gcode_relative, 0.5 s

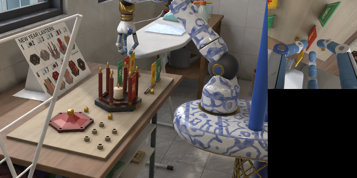R 492 -348 161, -1 1 -100, 98 -18 -1, 24, tips 0 -20 147, 17 10 147, -17 10 147. Base. Camera 187 1442 671, 14 -92 -36, -99 -16 3

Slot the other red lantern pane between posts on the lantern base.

G91 G1 X2.1 Y-7.7 Z-6.6 A0.0 B0.0 C0.0 S24.1
